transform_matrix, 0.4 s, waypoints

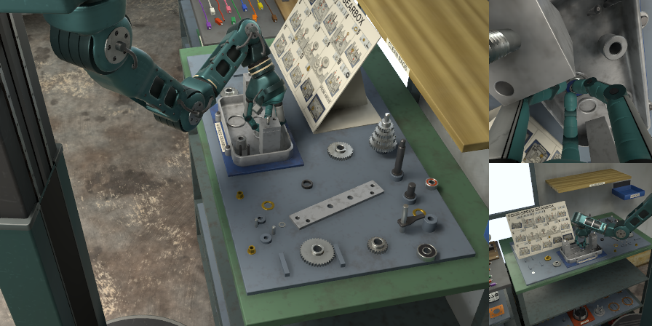R 355 366 916, 0 0 -100, -76 65 0, 9, tips 0 -15 151, 10 6 150, -10 6 150. Base. Camera 385 -923 1941, -5 75 -66, 100 6 -1
matrix: -0.651 -0.759 0.002 0.355 -0.759 0.651 0.004 0.366 -0.004 0.001 -1.000 0.916; gripper: 0.009; thumb: 0.000 -0.015 0.151; index: 0.010 0.006 0.150; middle: -0.010 0.006 0.150
base: 0.000 0.000 0.000

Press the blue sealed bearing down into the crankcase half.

matrix: -0.651 -0.759 0.000 0.353 -0.759 0.651 0.002 0.365 -0.002 0.001 -1.000 0.908; gripper: 0.022; thumb: 0.000 -0.017 0.153; index: 0.018 0.010 0.154; middle: -0.018 0.010 0.153
